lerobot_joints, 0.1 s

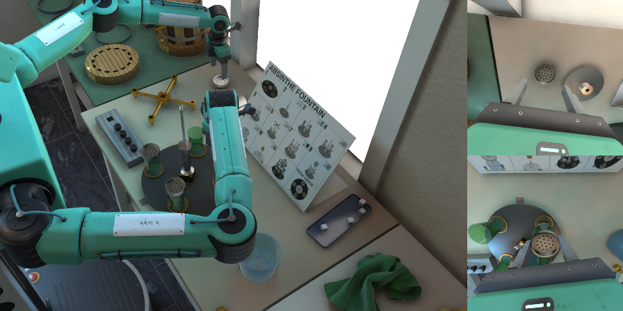R joints 89 29 -87 99 -91 92 -126, 582 -88 146, 0 0 -100, 27 -96 0, 55. L joints 94 29 -113 48 108 -77 16, 785 345 75, -1 -1 -100, 0 -100 1, 74. Torso joints 587. Base. Camera 197 -875 1174, 31 57 -76, 89 -46 1
{"right_j1.pos": 89.2, "right_j2.pos": 29.2, "right_j3.pos": -87.4, "right_j4.pos": 98.9, "right_j5.pos": -90.5, "right_j6.pos": 92.5, "right_j7.pos": -125.8, "right_grip.pos": 50, "left_j1.pos": 94.2, "left_j2.pos": 29.3, "left_j3.pos": -113.2, "left_j4.pos": 48.2, "left_j5.pos": 107.8, "left_j6.pos": -76.9, "left_j7.pos": 16.1, "left_grip.pos": 67, "t1.pos": 587.2, "forward.pos": 0.0, "left.pos": 0.0, "turn_left.pos": 0.0}

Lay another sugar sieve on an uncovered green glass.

{"right_j1.pos": 88.8, "right_j2.pos": 28.6, "right_j3.pos": -87.4, "right_j4.pos": 98.0, "right_j5.pos": -90.9, "right_j6.pos": 91.9, "right_j7.pos": -126.1, "right_grip.pos": 48, "left_j1.pos": 93.2, "left_j2.pos": 27.3, "left_j3.pos": -114.5, "left_j4.pos": 44.1, "left_j5.pos": 109.2, "left_j6.pos": -75.9, "left_j7.pos": 13.7, "left_grip.pos": 67, "t1.pos": 585.9, "forward.pos": 0.0, "left.pos": 0.0, "turn_left.pos": 0.0}
